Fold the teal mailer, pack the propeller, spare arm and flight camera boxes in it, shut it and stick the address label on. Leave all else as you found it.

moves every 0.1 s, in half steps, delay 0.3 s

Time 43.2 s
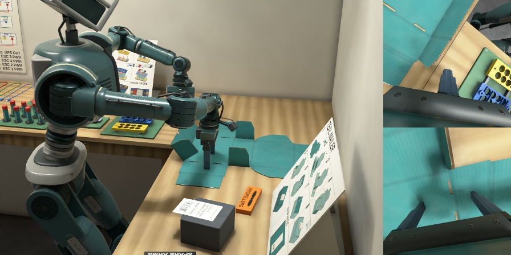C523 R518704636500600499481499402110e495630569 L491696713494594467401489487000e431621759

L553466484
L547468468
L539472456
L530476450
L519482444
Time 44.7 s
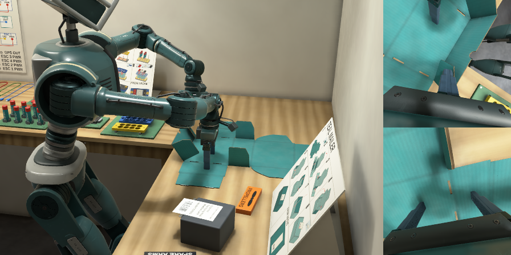C523 R518704636500600499481499402110e495630569 L501689683494594467402489486000e452618752

hold
hold
L516496512
L531486525
L543482547
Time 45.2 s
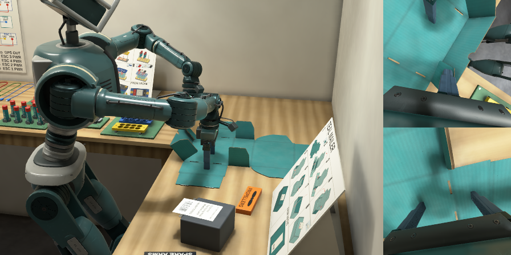C523 R518704636500600499481499402110e495631568 L500689683494594467402489486000e452618752

L545480564501500501510
L536472575501500501508
L523466569500498500519
L515466546501486499500
L511472517506474500521
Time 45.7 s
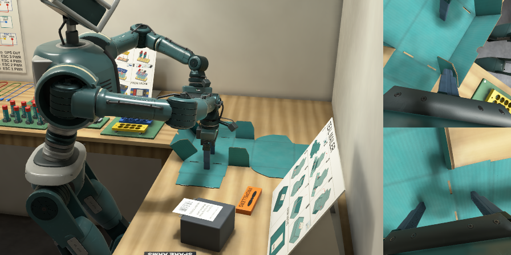C523 R518704636500600499481499402110e495631568 L509683696494594467402489487006e450617753

L509482498507468499500
L507492490509466498513e491486502
L506500489509464498500
L506504489507464499510
L506508489507464499500
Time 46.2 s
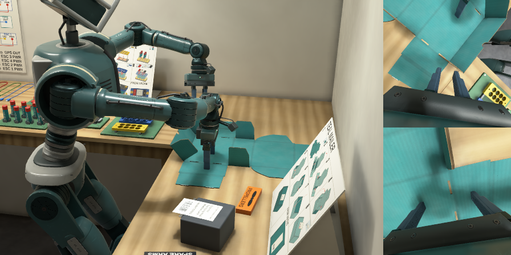C523 R518704636500600499481499402110e495631568 L510676701501595470406491467033e445615755

L506508489506464497507
L505510490504464496500
L503514492504464496505
L500518492502464496500
L499524493500464494500
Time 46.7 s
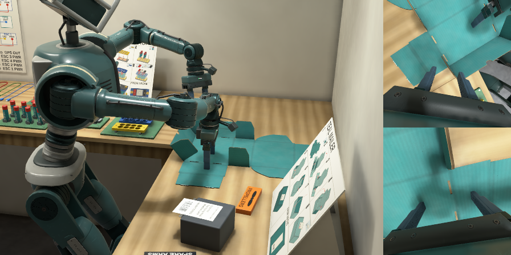C523 R518704636500600499481499402110e495631568 L511676698513597479422497437054e445614755

L500532497498464491500
L499538499495464488500
L497540500492466488500
L496542501492466488500
L499546501492466488500e494510503
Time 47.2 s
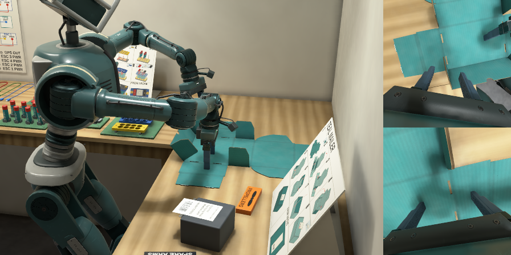C523 R518704636500600499481499402110e495631568 L510682696525596487448502415059e444616755

L504550499492468488500
L521554497495476491500
L537554493496486496500
L547540492499494499500
L550522492
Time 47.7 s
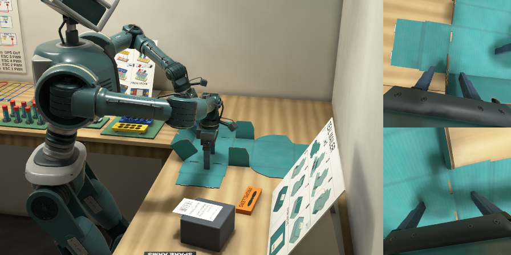C523 R518704636500600499481499402110e495631569 L510695695541591491478501402059e444620755

L550510492
L547508495
L546512493e536496480
L546518493
L538524495
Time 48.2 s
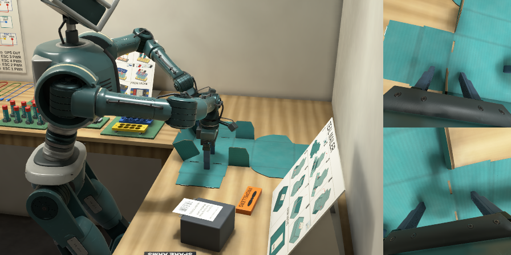C523 R518704636500600499481499402110e495631569 L521700693542591492481500402059e455622750

R503530506503500500495 L530530497
R501510504 L517530501
R503488503503500500482 L511534503
R510460496503500497500 L508536506
R522440488502500496482 L505536506
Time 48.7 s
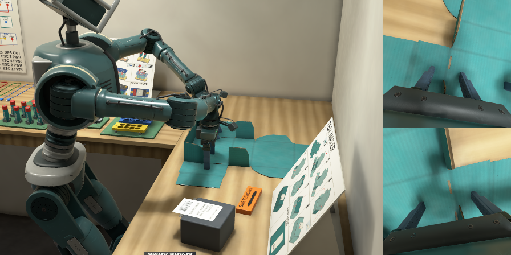C523 R518704636500600498481499402106e495631569 L530701691541591492481500402059e461622746

R529446487500500494500
R536460486498500491482e500466489
R536468486498500491500
R539472486498500491481
R537474485498500491500
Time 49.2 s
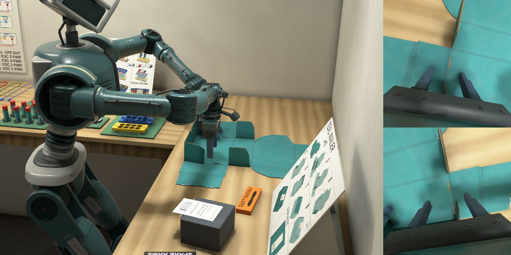C523 R522692634504600499481500402074e496624565 L530701691541591492481500402059e462621746

R540472485498500491481
R543474485498500491500
R549480485498500489482
R557488485498500489500
R569494486498500489482
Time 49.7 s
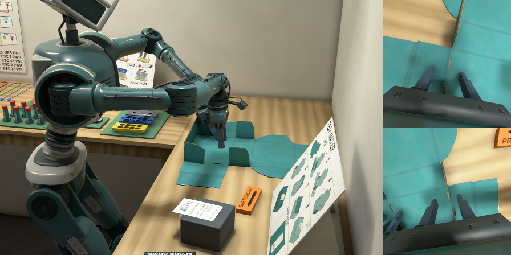C523 R531683630513599497481500402037e495618563 L530701691542591492481500402059e462621746

R576502488496500487500e499496514
R581512488496500484485e502500523
R575536490496500487500
R561558493499500493500
R534566496
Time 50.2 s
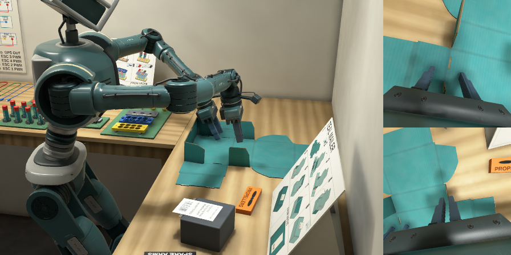C523 R547680625525597495481500402005e496618565 L530701691542591492481500402059e461622746

R511560500
R503538503
hold
R504504502500500503500
hold
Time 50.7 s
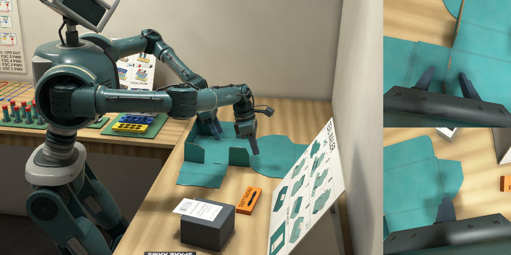C523 R557693624530595494481500402000e496626570 L530701691542591492481500402059e461622746

hold
hold
R504506502500500500500
R500506503501500504500
R491506502501500510500
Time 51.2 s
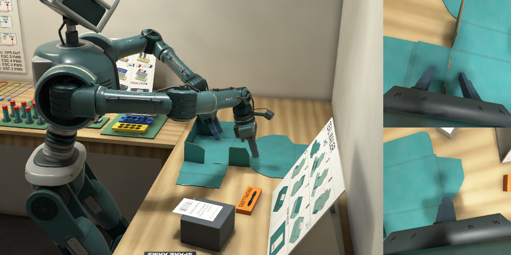C523 R557694624529596494481500402000e496626570 L530701691542591492481500402059e461622746

R481500506501500513500
R471488507502500511500
R466476507
R460474510500500500500e501470475
R457474512499500496500
